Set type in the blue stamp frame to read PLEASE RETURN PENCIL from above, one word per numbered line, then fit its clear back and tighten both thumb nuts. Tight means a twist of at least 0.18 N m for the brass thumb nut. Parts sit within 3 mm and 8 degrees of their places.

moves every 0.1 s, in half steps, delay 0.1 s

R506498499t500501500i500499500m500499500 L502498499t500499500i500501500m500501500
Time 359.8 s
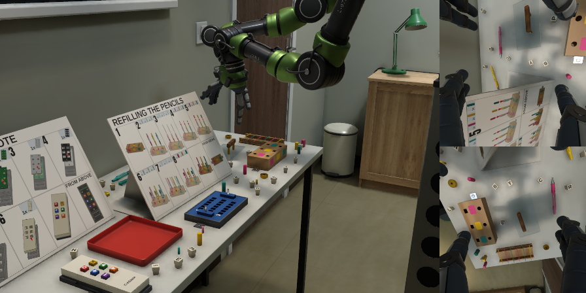C518 R510593672500600500416500555126t500425646i512574647m488574647e575510661 L503591646467588535576547454126t500575645i512426647m488426647e568547574

R501500502502500504500t500509500i500491500m500491500 Lt500491500i500509500m500509500
R496506506503502512500t500512500i500488500m500488500 Lt500488500i500512500m500512500
R493510510506504517500t500511500i500489500m500489500 Lt500489500i500511500m500511500
R495510513506504522500t500510499i500490499m500490499 Lt500489500i500511500m500511500
R497506512506504523500t500511500i500489500m500489500 Lt500489500i500511500m500511500
R500504513507504525500t500511500i500489500m500489500 Lt500489500i500511500m500511500
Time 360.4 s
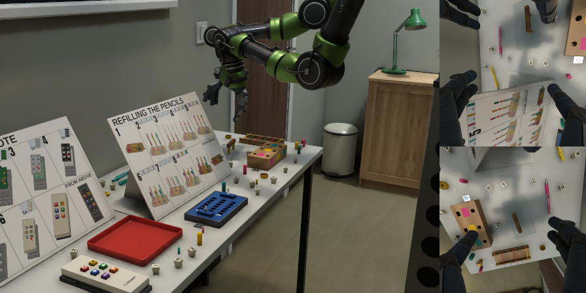C518 R508595673493600502417493556104t500438646i512560647m488560647e579516661 L502591646468588535576547454105t500562646i512439647m488439647e568547574

R514504516510504531500t500512500i500488500m500488500 L520502504499512507500t500489500i500511500m500511500
R537504518512504536500t500511500i500489500m500489500 L543508513496532515500t500489500i500511500m500511500
R575502518514502540500t500511500i500489500m500489500 L571514520491554524500t500489500i500511500m500511500
R610496519517498541500t500511500i500488500m500488500 L588516523485568525500t500489500i500512500m500512500
R641494523519490535500t500512500i500488500m500488500 L597516523480576524500t500489500i500512500m500512500
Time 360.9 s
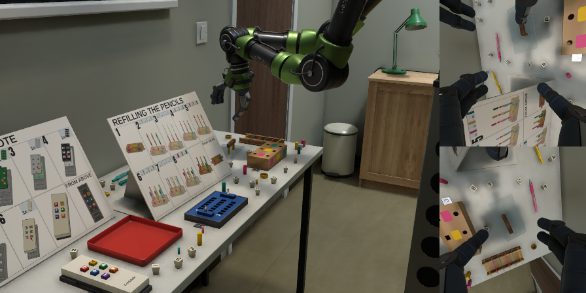C518 R511596677471595510423471557071t500455646i512544647m488544647e598535657 L507593648467586539565550443072t500545646i512456647m488456647e572548572

R657496529522480527500t500512500i500488500m500488500 L598518525477580522500t500488500i500512500m500512500
R661502538525470515500t500512500i500488500m500488500 L596520526475580518500t500488500i500512500m500512500
R660506550527464505500t500513500i500488500m500488500 L591520526474580516500t500487500i500513500m500513500
R658510557527460496500t500513500i500487500m500487500 L591520526473582513500t500487500i500513500m500513500
R657512559526460490500t500505499i500496499m500496499 L591518526472582511500t500496499i500503499m500503499
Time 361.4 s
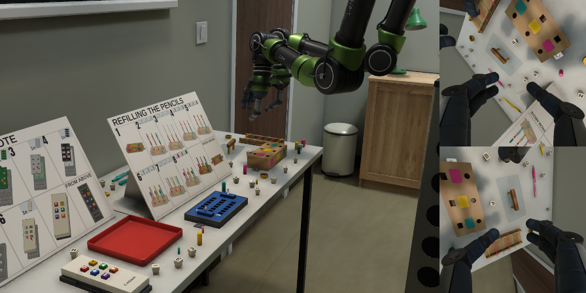C518 R541596684452586518423449539037t500473646i512527647m488527647e634551649 L527596654477588541516545412038t500528646i512473647m488473647e580550571

R657512559526460484500t500514495i500489497m500489497 L594516527473582508500t500486495i500510497m500510497
R657512559523462478500t500504499i500497499m500497499 L594516527472582506500t500496499i500503499m500503499
R657510559518466472500t500512496i500490497m500490497 L596518526473582504500t500486495i500511497m500511497
R657510559512470468500t500497502i500501501m500501501 L594518527474582501500t500502502i500500501m500500501
R656510560506474464500t500504499i500496499m500496499 L594518527476584500500t500496499i500503499m500503499
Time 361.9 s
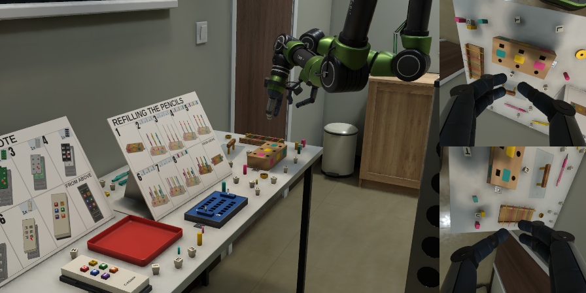C518 R574598696456588519412454508013t500486643i512516645m488516645e655553640 L547600659493595532459526413014t500515643i512484645m488484645e584550574

R654512561502478462500t500494503i500504502m500504502 L594518527479584498500t500490496i500509497m500509497
R654512561496482462500 L594518527484586499500t500499500i500501500m500501500
R655512558491488462500 L594518527488586497500t500507503i500497502m500497502
R656510560488490464500m500501501 L594518527489586494500i500493503m500493503
R656510560487492466500 L591518526492586493500t500507503
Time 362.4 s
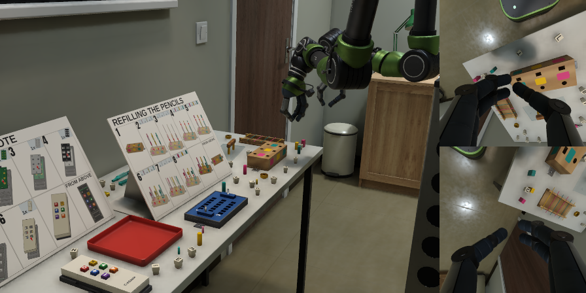C518 R606600708475596513403476493017t500483645i512517646m488517646e658553635 L567605665509598517416516449005t500511643i512488645m488488645e588549579

R657510562487490473500 L591518526496586491500
R656512560487488477500 L591518524498586490500
R657512559490484483500 L591518526500586487500
R657512559491482486500 L591518526502586486500
R658510561495480489500 L591518526506586484500
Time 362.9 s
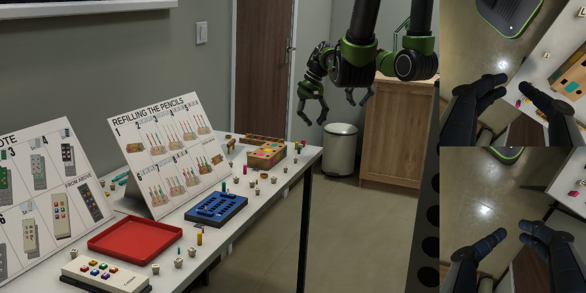C518 R638603721492600502401492486018t500482646i512517646m488517647e654553636 L586609670521598502402520507017t500518646i512484646m488484646e592548581

R660510560498478490500 L591518526508584483500
R660512560498478492500 L593518525509584482500
R659512558501476493500 L593518525513584481500
R654512557501476493500 L596518526515582480500
R649510555504476494500 L596518526519582478500
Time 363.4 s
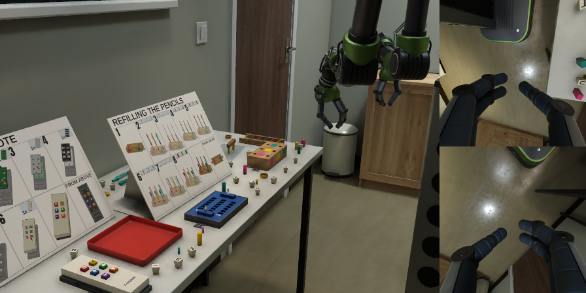C518 R671605733497600498404496472018t500482646i512517646m488517647e652553643 L606613676530595490427529562017t500518646i512484646m488484646e594547584

R625506546505480496500 L599520527523578478500
R592504532505486496500 L600520526526576479500
R554502517 L588516523525562482500
R526500508503496497500 L569512516520544486500
L542506509514526491500
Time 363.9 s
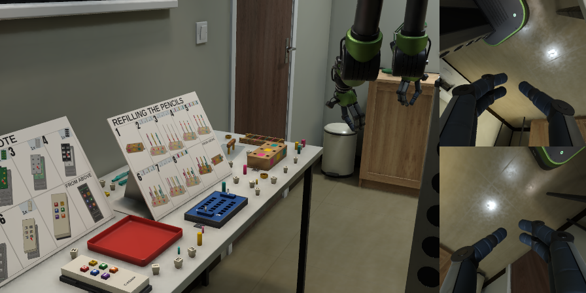C518 R694607742499600499408499460018t500482646i512517646m488517647e654553652 L626617681536592485476525594017t500518646i512484646m488484646e597544589

L523504502508512494500
R501498497
hold
hold
hold
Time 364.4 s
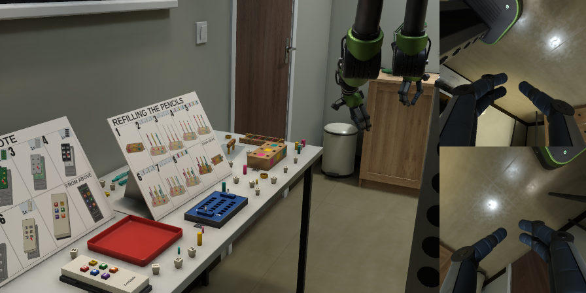C518 R695607742500600500409500459018t500482646i512517646m488517647e655553652 L632618683538591486488519597017t500518646i512484646m488484646e598544590

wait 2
R500498496 L500498496
L499496494
R500496496
hold
L501498497
hold
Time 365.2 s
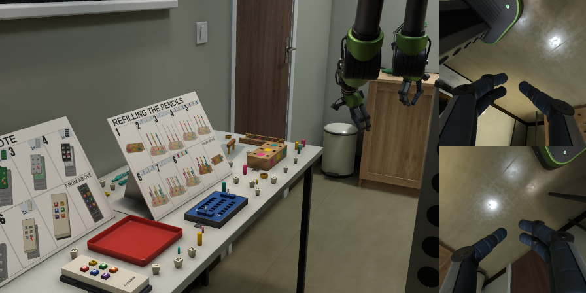C518 R695607742500600500409500459018t500482646i512517646m488517647e655553652 L632618682538591486488520597017t500518646i512484646m488484646e598544590

hold
B501500501
B510502506
B523506515
B536509523
B543511526
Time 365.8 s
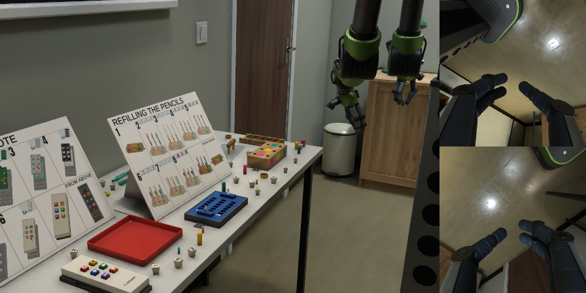C518 R687607745499600500410499457018t500482646i512517646m488517647e649553654 L625618684538592488485519597017t500518646i512484646m488484646e594544590

B542510525
B533508520
B517504512
B510501504
B516500500
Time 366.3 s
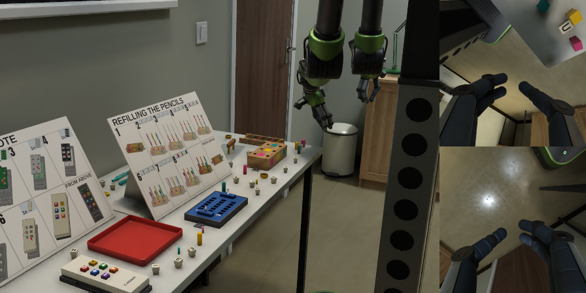C518 R656607754501600500413501450018t500482646i512517646m488517647e626553660 L599618689540591490479520596017t500518646i512484646m488484646e576544593

B530500499
B541500499
R477500506 B546500500
B544500501
B534500500
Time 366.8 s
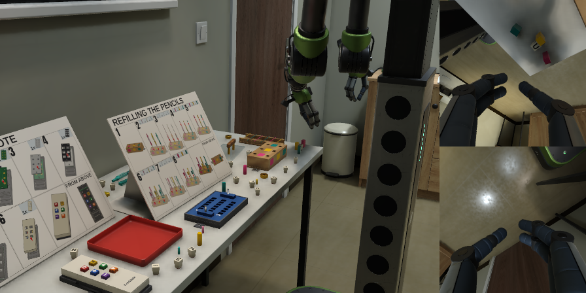C518 R642607763500600500413500451018t500482646i512517646m488517647e613553667 L584618697540591490479520596017t500518646i512484646m488484646e562544600

B517500500
hold
hold
hold
hold
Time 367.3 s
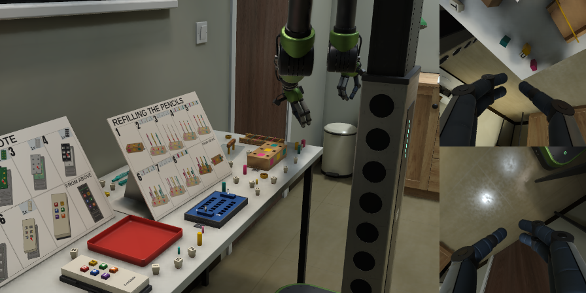C518 R638606765500600500413500451018t500482646i512517646m488517647e605553671 L580618699539592490479519596017t500518646i512484646m488484646e555544604

hold
hold
hold
hold
hold
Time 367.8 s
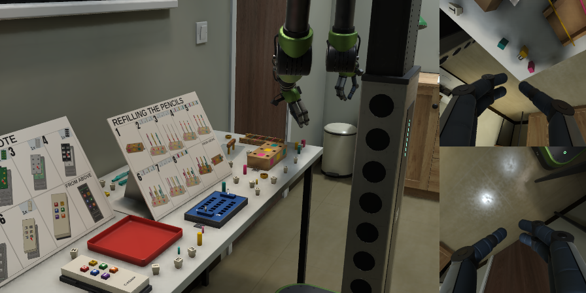C518 R636607766500600500413500450018t500482646i512517646m488517647e605553671 L578618700540591490479520596017t500518646i512484646m488484646e554544604

hold
hold
hold
hold
R501504497e501506502 L501504497e501506502
